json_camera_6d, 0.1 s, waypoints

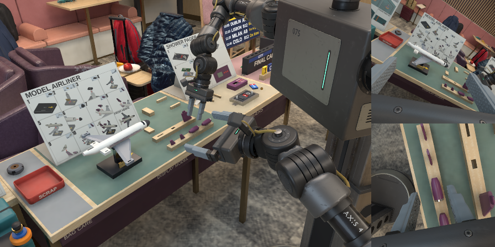R 36 -35 1377, -20 94 29, -71 -34 62, 43. L 45 19 816, -73 -15 67, 58 -66 48, 110. Base. Camera 787, -3 -85 -52
{"right": {"position": [0.036, -0.035, 1.377], "rotation": [-0.674, 0.082, -0.734, -0.711, -0.341, 0.615], "gripper": 0.043}, "left": {"position": [0.045, 0.019, 0.816], "rotation": [-0.368, -0.733, -0.571, 0.577, -0.662, 0.478], "gripper": 0.110}, "base": [0.000, 0.000, 0.000]}

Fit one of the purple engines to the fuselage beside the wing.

{"right": {"position": [0.036, -0.034, 1.378], "rotation": [-0.679, 0.089, -0.729, -0.708, -0.343, 0.618], "gripper": 0.043}, "left": {"position": [0.044, 0.019, 0.816], "rotation": [-0.368, -0.733, -0.571, 0.577, -0.662, 0.478], "gripper": 0.110}, "base": [0.000, 0.000, 0.001]}
